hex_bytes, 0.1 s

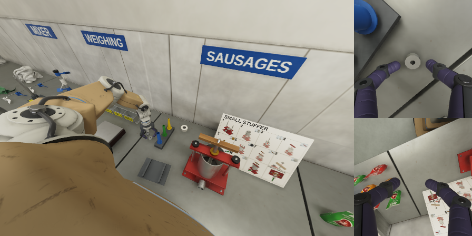R 409 330 -66, 0 100 0, -64 0 77, 40, tips 0 -29 146, 0 28 146. L -196 698 505, 0 100 -1, -95 0 -30, 40, tips 0 29 146, 0 -28 146. Base. Head 40 45. Camera 731, 0 71 70, 100 0 0

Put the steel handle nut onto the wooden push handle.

7FC7FF801800800800AEA800800800800800800803801828800800800ADA800800800800800800800800800800800
